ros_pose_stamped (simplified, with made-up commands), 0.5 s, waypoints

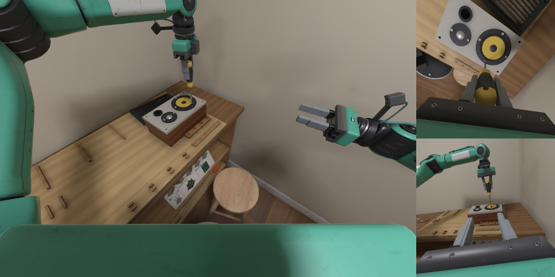R 448 -283 268, 50 87 0, 87 -50 0, 48. L 677 74 277, -1 0 -100, 96 -28 -1, 33. Base. Head 0 50. Camera 130 -2 538, 63 0 -77, 0 -100 0
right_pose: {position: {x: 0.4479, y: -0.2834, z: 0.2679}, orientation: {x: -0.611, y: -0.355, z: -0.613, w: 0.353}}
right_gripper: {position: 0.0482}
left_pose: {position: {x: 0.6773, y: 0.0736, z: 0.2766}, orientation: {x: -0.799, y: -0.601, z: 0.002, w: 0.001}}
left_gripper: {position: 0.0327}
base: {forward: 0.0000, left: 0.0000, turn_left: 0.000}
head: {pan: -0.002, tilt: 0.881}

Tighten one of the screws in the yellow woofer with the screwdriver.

right_pose: {position: {x: 0.4483, y: -0.2833, z: 0.2678}, orientation: {x: -0.611, y: -0.355, z: -0.613, w: 0.353}}
left_pose: {position: {x: 0.6754, y: 0.0724, z: 0.2746}, orientation: {x: -0.980, y: -0.198, z: 0.001, w: -0.001}}
left_gripper: {position: 0.0000}
